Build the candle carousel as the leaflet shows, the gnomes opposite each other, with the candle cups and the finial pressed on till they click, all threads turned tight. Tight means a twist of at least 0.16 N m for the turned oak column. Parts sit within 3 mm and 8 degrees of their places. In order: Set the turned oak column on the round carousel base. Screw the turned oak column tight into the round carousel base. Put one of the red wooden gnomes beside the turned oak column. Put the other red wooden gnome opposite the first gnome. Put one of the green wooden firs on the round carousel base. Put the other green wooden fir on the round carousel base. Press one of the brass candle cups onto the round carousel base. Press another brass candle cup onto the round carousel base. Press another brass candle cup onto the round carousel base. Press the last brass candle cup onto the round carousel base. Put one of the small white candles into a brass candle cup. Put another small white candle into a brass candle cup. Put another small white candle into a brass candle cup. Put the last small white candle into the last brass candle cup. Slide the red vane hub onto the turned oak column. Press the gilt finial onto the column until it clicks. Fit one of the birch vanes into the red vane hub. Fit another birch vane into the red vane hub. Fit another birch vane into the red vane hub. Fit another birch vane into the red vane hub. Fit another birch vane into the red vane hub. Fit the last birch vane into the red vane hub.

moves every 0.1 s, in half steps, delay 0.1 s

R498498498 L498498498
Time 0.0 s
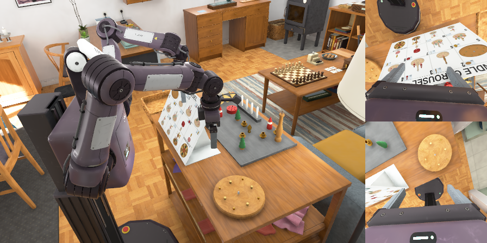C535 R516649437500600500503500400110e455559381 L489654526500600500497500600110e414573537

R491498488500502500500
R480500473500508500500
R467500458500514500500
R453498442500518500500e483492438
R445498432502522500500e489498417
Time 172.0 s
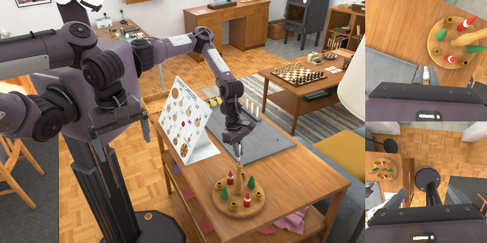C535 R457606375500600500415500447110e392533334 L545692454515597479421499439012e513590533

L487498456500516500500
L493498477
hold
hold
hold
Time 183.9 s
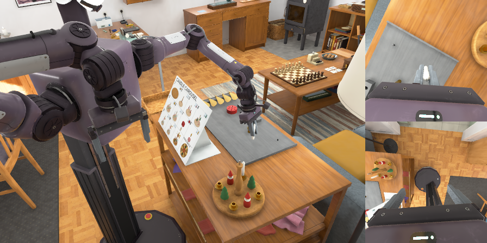C535 R457606376500600500415500447110e392533334 L568694489519597482431500427012e504588543

L442494416
L432494420
L429494425
L428496427
L426496428
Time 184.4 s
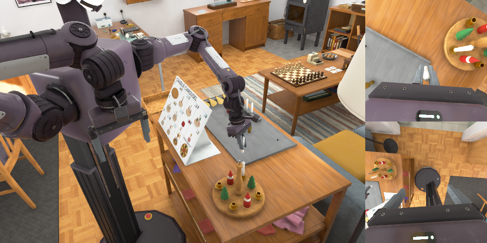C535 R457606376500600500415500447110e392533334 L551693467519596482432500427012e508590539

L424496428e531504461
L426496428
L426494428
L424496430
L431496435
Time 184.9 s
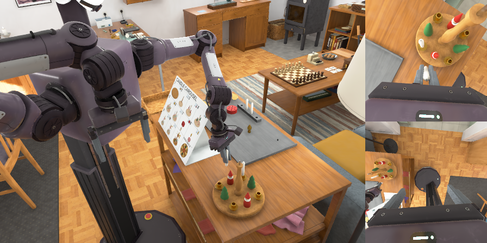C535 R457606375500600500415500447110e392533334 L530692447519596482431500427012e516592529

L439496443
L452496455e525508442
L465498468
L482498483
L493498497
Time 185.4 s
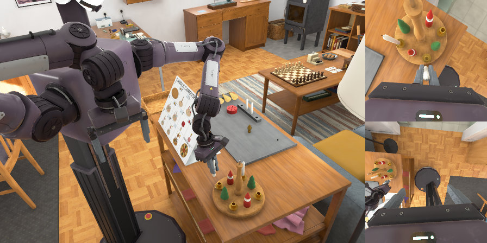C535 R457606375500600500415500447110e392533334 L517692434519596482431500427012e523595513

hold
hold
hold
hold
L500500502
L500502502
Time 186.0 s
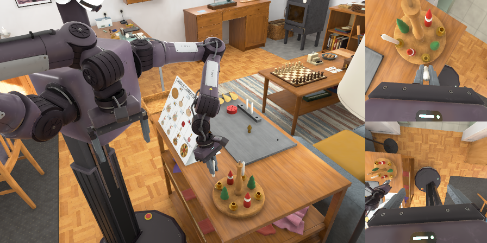C535 R457606375500600500415500447110e392533334 L517692434519596482431500427012e523596513

hold
hold
hold
L509502492
L517508484
L519512482
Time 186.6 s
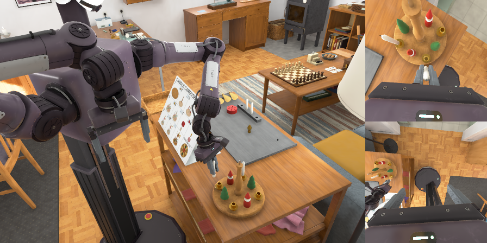C535 R457606375500600500415500447110e392533334 L518692433519596482431500427012e523596512

L519512482
L512512487
L505514495
L502512500
L498508500
